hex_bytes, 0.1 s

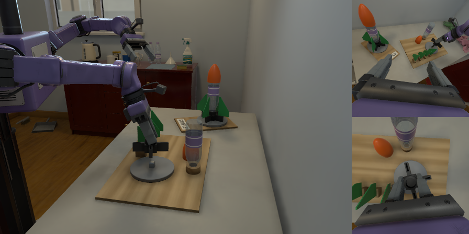R -75 360 764, 37 93 -9, 1 -10 -100, 35. L -140 176 1178, 53 61 -59, -69 -10 -72, 94. Base. Camera 486, 0 36 93, 100 0 0

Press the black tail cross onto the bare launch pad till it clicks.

7E18078537F380D8A7BC4800800800800800800000800800800
